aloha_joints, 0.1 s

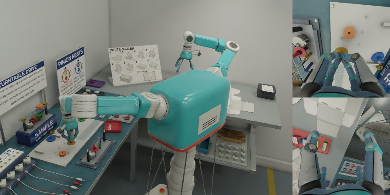R joints 72 97 -43 123 115 -101 -41, 340 -375 243, 1 1 -100, 0 100 1, 126, tips 0 -73 123, 72 0 123, 0 72 123, -72 0 123. L joints 104 105 -119 112 -80 65 97, 357 508 69, 1 0 -100, 24 97 0, 3, tips 0 8 123, 8 0 122, 0 -9 123, -9 0 123. Torso joints 363. Base. Camera -705 1066 925, 62 -64 -46, -70 -71 5
[1.808, 1.830, -2.084, 1.961, -1.399, 1.134, 1.686, 0.02, 0.000, 0.008, 0.123, 0.008, 0.000, 0.122, 0.000, -0.009, 0.123, -0.009, 0.000, 0.123, 1.259, 1.698, -0.744, 2.142, 2.000, -1.759, -0.723, 1.00, 0.000, -0.073, 0.123, 0.072, 0.000, 0.123, 0.000, 0.072, 0.123, -0.072, 0.000, 0.123, 0.363, 0.000, 0.000, 0.000]

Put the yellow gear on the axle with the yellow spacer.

[1.836, 1.901, -2.037, 2.091, -1.427, 1.207, 1.516, 0.00, 0.000, -0.004, 0.116, -0.008, 0.000, 0.113, 0.000, 0.009, 0.112, 0.008, 0.000, 0.112, 1.259, 1.699, -0.743, 2.142, 2.000, -1.759, -0.723, 1.00, 0.000, -0.073, 0.123, 0.072, 0.000, 0.123, 0.000, 0.072, 0.123, -0.072, 0.000, 0.123, 0.363, 0.000, 0.000, 0.000]
